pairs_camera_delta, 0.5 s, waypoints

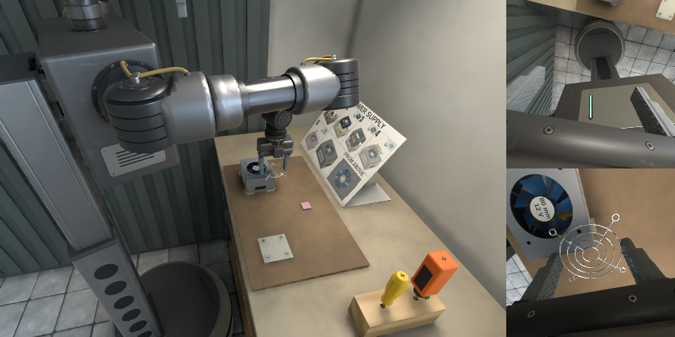R 71 1 961, 0 79 62, 98 -13 18, 75. L -177 -400 685, -1 78 62, 20 61 -77, 110. Base. Camera 703, 1 -79 -62

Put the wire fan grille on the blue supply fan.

R: position x=-56 y=-22 z=+42 rotation rx=+0.1 ry=-0.1 rz=+0.1 grip=-6 | L: position x=+0 y=+0 z=+0 | base forward=+0 left=+0 turn_left=+0.0
